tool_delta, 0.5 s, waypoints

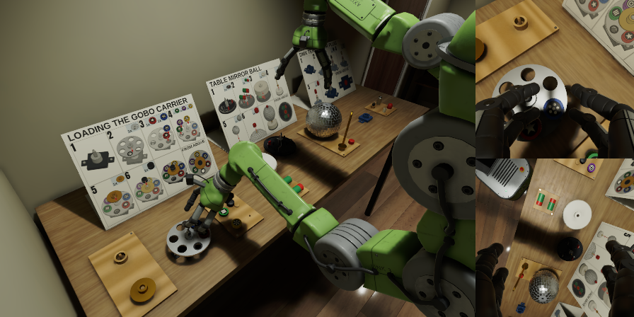R 201 330 832, -2 100 -1, -91 -1 41, 126, tips 18 -74 147, 18 74 147, -18 74 147, -18 -74 147. L -117 628 546, -56 83 -2, -4 0 100, 39, tips 18 28 147, 18 -27 146, -18 -27 147, -18 27 147. Base. Camera 699, 1 61 79, 100 -2 0

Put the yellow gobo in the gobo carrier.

R500500500 L402522442482497527502t500501500i500499500m500500500r500501500 B500500500
